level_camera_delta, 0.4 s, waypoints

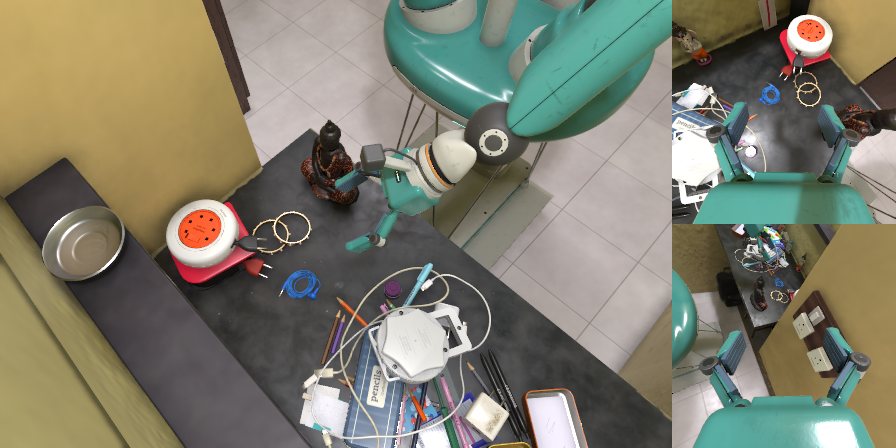R -170 351 785, 11 51 -85, -87 -37 -33, 96. L -17 579 308, -76 64 -9, -15 -3 99, 87. Camera 748, -5 89 45, 100 6 0

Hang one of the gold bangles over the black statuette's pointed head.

R500500500500500500500 L411613569509476450500
